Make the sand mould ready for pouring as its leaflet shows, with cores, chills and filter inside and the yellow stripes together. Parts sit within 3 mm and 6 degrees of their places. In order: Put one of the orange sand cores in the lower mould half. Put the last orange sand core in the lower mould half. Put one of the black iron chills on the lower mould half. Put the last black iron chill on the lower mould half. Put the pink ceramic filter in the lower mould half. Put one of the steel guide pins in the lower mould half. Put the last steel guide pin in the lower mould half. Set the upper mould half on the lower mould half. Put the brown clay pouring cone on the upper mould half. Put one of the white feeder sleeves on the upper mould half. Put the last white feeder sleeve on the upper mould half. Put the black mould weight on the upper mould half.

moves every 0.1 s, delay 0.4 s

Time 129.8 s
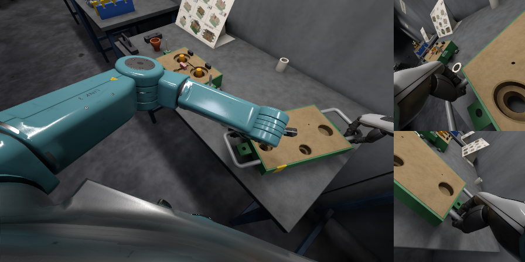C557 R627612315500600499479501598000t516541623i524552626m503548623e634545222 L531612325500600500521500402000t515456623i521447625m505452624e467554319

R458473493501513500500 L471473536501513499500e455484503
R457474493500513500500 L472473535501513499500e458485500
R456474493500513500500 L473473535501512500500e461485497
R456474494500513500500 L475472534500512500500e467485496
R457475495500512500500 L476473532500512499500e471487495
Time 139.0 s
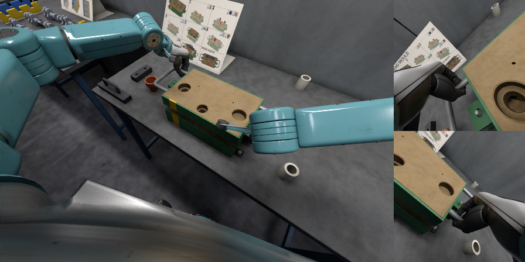C557 R544603307500600501557499582000t516542623i524553626m503548623e601539276 L486603384500600501443501418000t515456623i521447625m505452624e416545318

R500499497e499501500 L499498499
R501499498e498499500 L499498500
R501499498e498499500 L499498500
R500499497e499501500 L498498499
R500500497e499501500 L498498499
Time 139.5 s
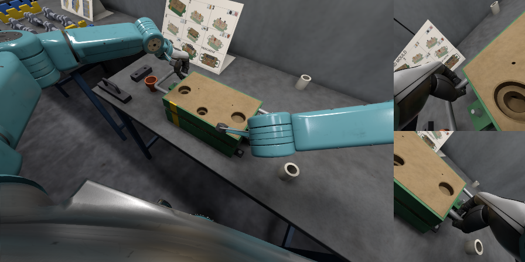C557 R544605307500600501557499582000t516542623i524553626m503548623e600541276 L486606384500600501443501418000t515456623i521447625m505452624e417546318

R500500497e499501500 L499497499
R500499497e499500500 L499497500
R500499497e499500500 L499498500
R500499498e499500500 L498498500
R500501498e499501500 L498499499
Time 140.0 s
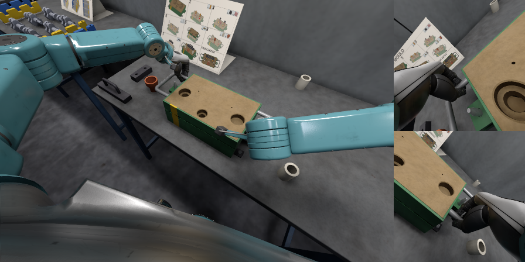C557 R545608308500600501557499582000t516542623i524553626m503548623e600543276 L486608384500600501443501418000t515456623i521447625m505452624e417547317

R500502497e500501500 L499500499500499500500
Re500501500
hold
Rt504529485i495481491 Li499516493
hold
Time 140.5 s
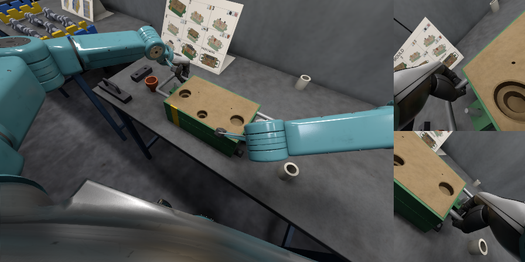C557 R544610308500600502557498582000t516542623i524552626m503547622e600544277 L486610385501600502443502418000t515456623i521447625m505453624e417549318

Rt503525488i496483493m502494496 Lt503475487i499514494m499510494
Rt502518492i497486495m502497498 Lt502482492i500510496m500507496
R501500498t501512495i499488496m501499499 Lt501487494i500507497m500504497
Rt500508497i500489496m500501500 L499500499t500490496i500505498m499503498
Rt499505498i499490496 Lt499493497i499504498m498502499
Rt498504499i498491497m500502501 Lt499495498i500504499m499501499
R500506499t499502499i499495498 L499506499t499497499i500502499m500501499
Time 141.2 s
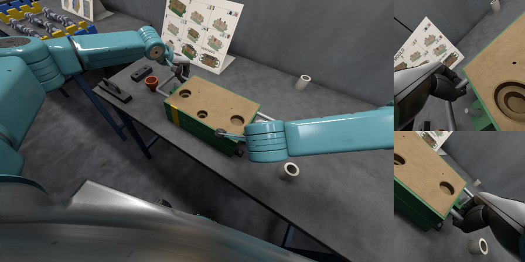C557 R544610308500600502557498582000t516544623i521554626m506547622e600544277 L486610385501600502444502417000t516457623i522447625m507453624e417549318

Rt500501500i499499500m500500501 Lt500499500i500501500m501501500
Rt501500500i500502501m500500499 Lt500501500i499499500m500499500
R499500499t500498500i500503500m500501499 Lm500499500
Rt500497500i500503500m500502500 Lt500502500i500498500m500498500
Rt499496500m500503500 L500500499t499507501i500494500m501491501
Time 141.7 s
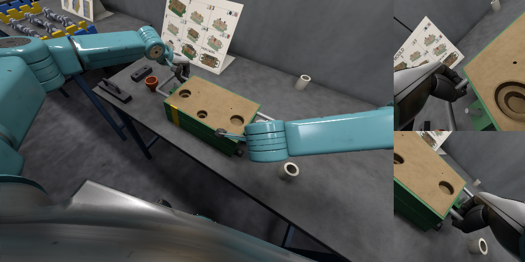C557 R545611308500600502557498582000t517543623i524553626m506549623e600545277 L486611385501600502444502417000t517457623i524447625m506452623e418549318

Rt499492501i499508500m500508501 Lt498513501i500489500m501488501
Rt499488501i499511499m500513502 Lt498512501i500490500m500485501
Rt499490501m501512502
Ri500504499m501508501
Rt499497501m500504501
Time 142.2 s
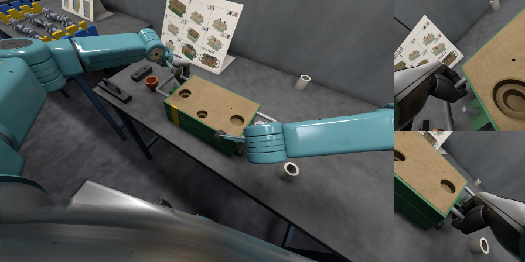C557 R545612308500600501556499583000t517540623i524558627m506552623e600545277 L486611385500600501444501417003t517462624i523442625m507446624e418549318

Lt500501500
R500498500t499499500e499495501 L500498500
R500490500 L500490500
R500480500 L499480500
R502472500500499500500 L498473500500501500500
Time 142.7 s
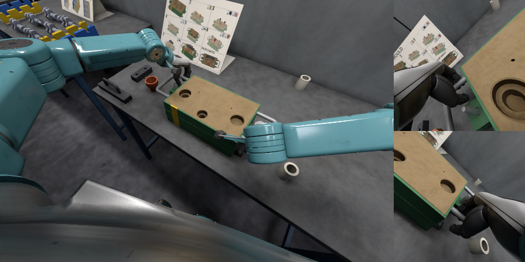C557 R545612308500600501556499583023t516528624i524567625m507565625e600545277 L486611385500600501444501417023t515472624i523434625m507434625e418549318

R507468499500497500500 L494472502t500504500i501496500m500496500
R520469498500495500500 L482480505500503500500t500510500i501490500m500491500
R534472497499493500500e537476469 L469491509500505500500t500515500i500486500m500486500e484493494
R546477496499491500500e546478455 L455502512499506500500t500517500i500484500m500483500
R551480496500489500500 L448509514499506500500t500516500i500485500m500484500
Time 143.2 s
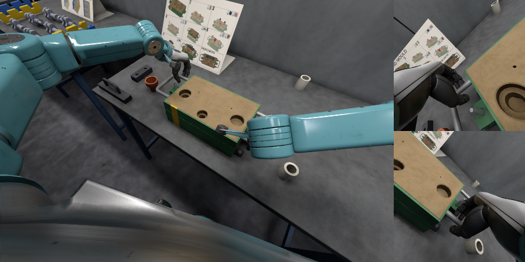C557 R545605308500600502556498583024t515527624i524567625m506566625e601540277 L486605385500600501443501418023t515472624i523434625m507434625e416547318

R553482496500489500500 L447514514500507500500
R551483496499490500500 L450517514500507500500i500495500
R544486497499492500500 L459520512500506500500
R536489498500493500500 L469521508500505501500
R526493498500495500500 L483519504
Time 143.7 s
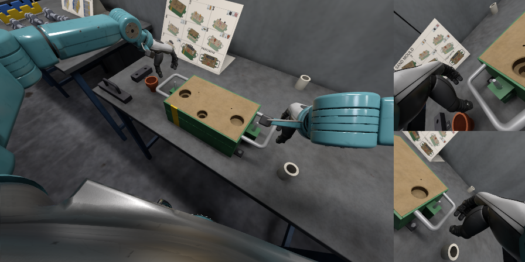C557 R566590306500600501542499591024t515527624i524567625m506566625e625530252 L465602390501600501436501423067t515494625i524412625m507412625e407546314

R517495499500497500500 L494515502
R508497499 L499509501
hold
L500500500
hold
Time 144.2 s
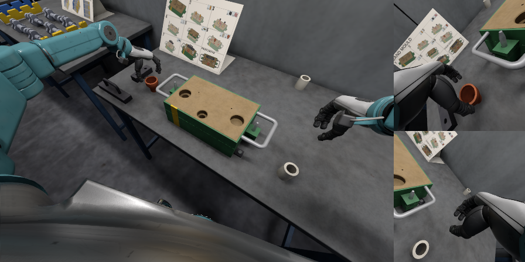C557 R585584305500600500530500595024t515527624i524567625m506566625e633530232 L449612394500600500430501429073t515497624i524410625m507409625e407551313

hold
hold
R500500501
R500501502
R500501502
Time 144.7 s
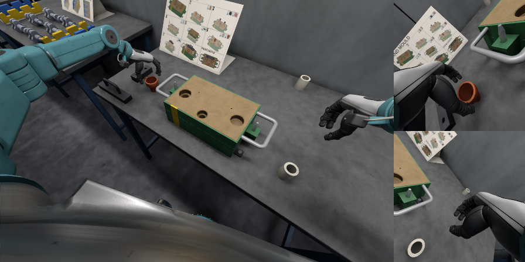C557 R586584305500600500530500595024t515527624i524567625m506566625e633530231 L449613394500600501430500429073t515497624i524410625m507409625e407552313

hold
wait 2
L501506500
L502512501
L502515501
L501512500
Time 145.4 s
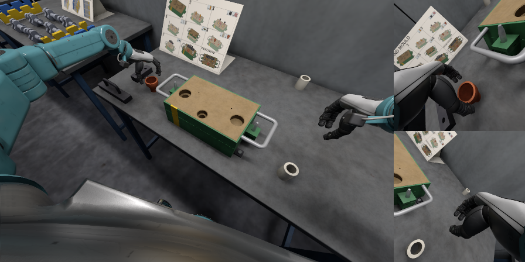C557 R586584305500600500530500595024t515527624i524567625m506566625e633530232 L449613394500600501430500429073t515497624i524410625m507409625e407552313

L500507500
L500502500500501500500
L500500500
Lt500497500i500504500m499503500
Lt500491500i500509500m499509500
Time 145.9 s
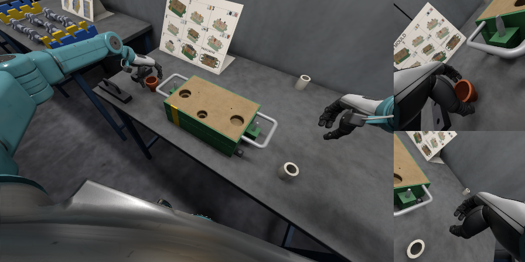C557 R586584305500600500530500595024t515527624i524567625m506566625e633530232 L450619395500600500430500429073t515497624i524410625m507409625e409555313

Lt500488500i500513500m500512500
Lt500493500i500502500m500508500
Lt500495500i500503500m500502500
Lt501488499i499506500m500503499
Lt501480497i499510499m500507498
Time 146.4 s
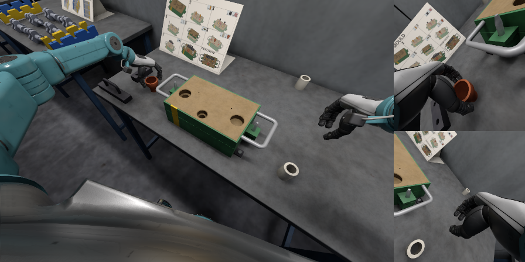C557 R586584305500600500530500595024t515527624i524567625m506566625e633530232 L450619395500600500429500430057t515490624i524418625m506417625e410555313

Lm500508498
Lt501479496i499513498m500511498
L500500500
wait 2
L500491500
L500481499
L502467498500502500500e491482499
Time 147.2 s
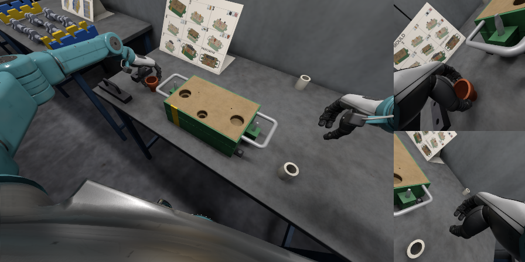C557 R586584305500600500530500595024t515527624i524567625m506566625e633530232 L450619395500600500429500430050t515486624i524421625m506420625e409555313

Re500496500 L504457496500503500500
L507454493500503500500
L509457489500503500500
L513461486499503500500
L515465483499503500500
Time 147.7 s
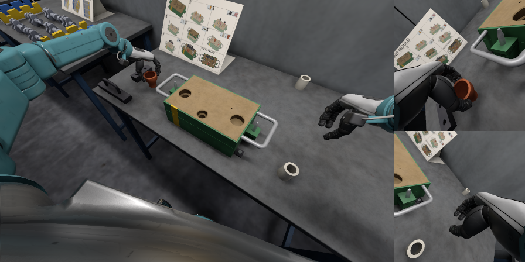C557 R586584305500600500530500595024t515527624i524567625m506566625e633530232 L450606394500600501428501431050t515486624i524421625m506420625e406548313

L519471480500503500500
L521476477500503500500
L526480473500503499500
L529483470499503499500e495491496
L532488466499504500500e497492498
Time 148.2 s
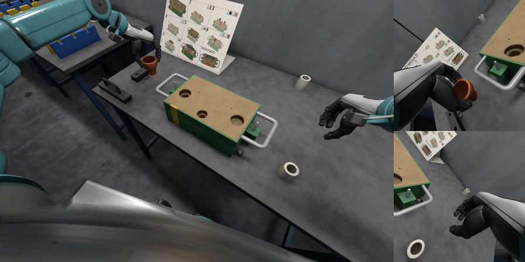C557 R586584305500600500530500595024t515527624i524567625m506566625e633529232 L456588387500600500424500435050t515486624i524421625m506420625e402542311

L535493463500504500500e500494500
L537498461500504500500
L537498460500504499500
L537500459499504500500
L538500459499504500500
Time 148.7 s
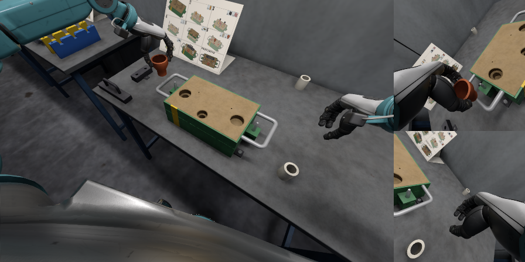C557 R586584305500600500530500595024t515527624i524567625m506566625e633529232 L473580370500600501420500439050t515486624i524421625m506420625e399537309

L539500460499504500500
L538501460500504500500e519496512
L536505462500504499500e521497512
L532509465500504499500
L522515476499503500500
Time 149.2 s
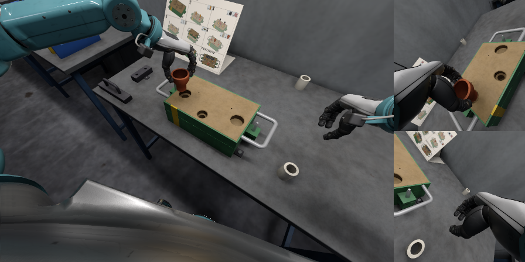C557 R586584305500600500530500595024t515527624i524567625m506566625e633529232 L491580351500600501417500444050t515486624i524421625m506420625e402537311

L512519487499502500500
L504519495
L501515498
L500508500
hold
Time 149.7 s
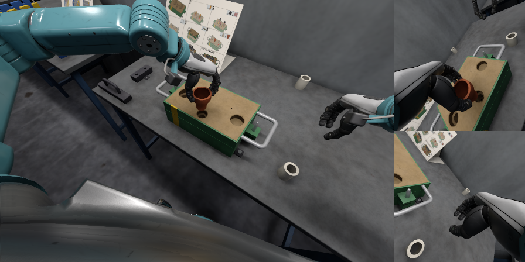C557 R586584305500600500530500595024t515527624i524567625m506566625e633529232 L506585335500600500414500450050t515486624i524421625m506420625e412538317

L500500500
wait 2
L499500500501500500500
L499501500503500500500
L499502499
L500504499
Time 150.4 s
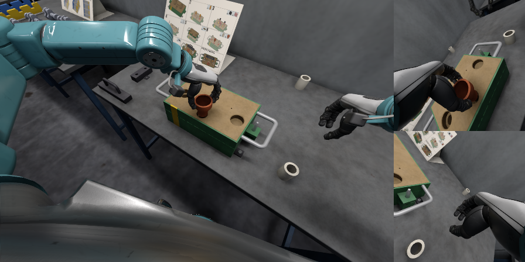C557 R586584305500600500530500595024t515527624i524567625m506566625e633529232 L507589334500600500413500450050t515486624i524421625m506420625e413540317

L500505500
L500505500
L500505500
L500505500
L500505500
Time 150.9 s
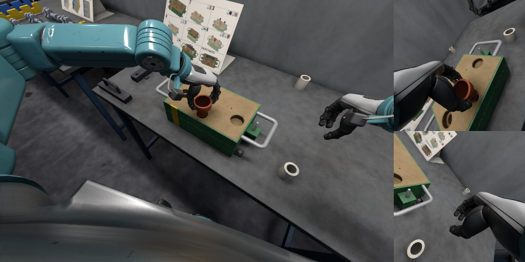C557 R586584305500600500530500595024t515527624i524567625m506566625e633529232 L506591334500600503413502450050t515486624i524421625m506420625e412541317

L500505500
L500505500
L500505500
L500504500
hold
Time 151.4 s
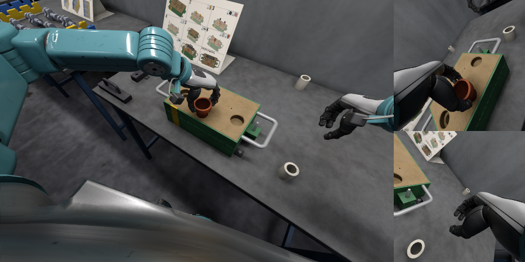C557 R586584305500600500530500595024t515527624i524567625m506566625e633529232 L506593334500600503413502450050t515486624i524421625m506420625e412542317

hold
L500502500t501489499i499506499m500505499
Lt501500500i500501500m500501500
Lt500501500i500499500m500499500
Lt500501500i500498500m500498500
Lt500501500i500498500m500498500
Lt500502500i500497500m500497500
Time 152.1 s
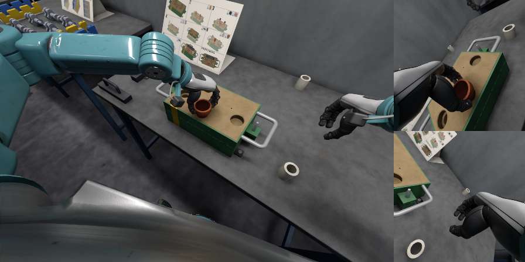C557 R586584305500600500530500595024t515527624i524567625m506566625e633529232 L507595334500600503413502450053t515488624i524420625m506420625e412544317

Lt500507500i500494500m500493500
Lt500506500m500495500
Lt500504500i499497500
hold
R505500500 L500495500
R514499501 L500486500
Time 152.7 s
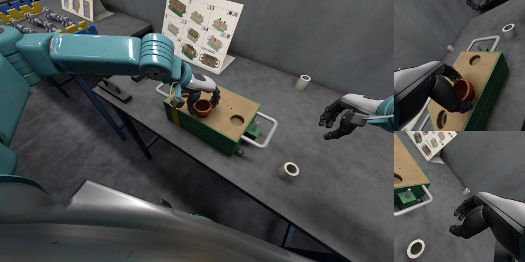C557 R586584305500600500530500595024t515527624i524567625m506566625e633529232 L506596334500600503413501450063t515492624i525414625m506413625e412544317

R528498502 L501480498
R541497503 L504478495
R547497503 L511483488t500498500i500501500e510489505
R544497503 L521492477t500492500i500504500m500503500e520493509
R535498503 L529502467t500497500i500503500m500502500e531500512
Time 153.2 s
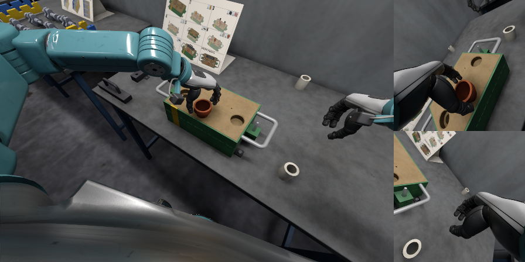C557 R592583306500600500530500595024t515527624i524567625m506566625e634530227 L506591334500600503413502450067t515494624i524413625m506412625e412542317

R524498502 L533509461t500495500i500503500m500503500e540506512
R514499501 L536512460t500501500i500501500e546510511
R506499500 L538514461499500500500e550511509
L540515463t500501500e554512506
L543515467e557513501
